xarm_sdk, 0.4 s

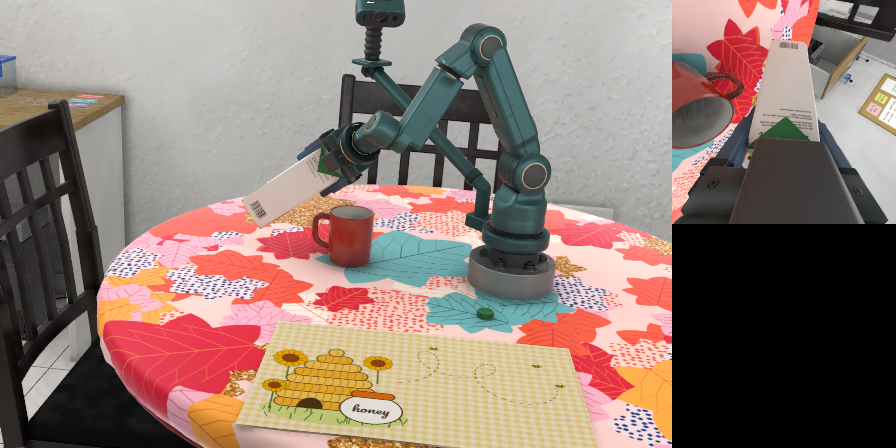R 209 -297 151, -10 -84 -54, 31 -54 78, 65. Camera 1133 880 586, -60 -72 -33, -78 62 5
arm.set_servo_cartesian([208.6, -296.6, 151.4, 124.6, 18.3, 5.5])
arm.set_gripper_position(694)

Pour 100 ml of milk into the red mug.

arm.set_servo_cartesian([210.7, -299.9, 150.1, 109.1, 10.7, 1.5])
arm.set_gripper_position(635)
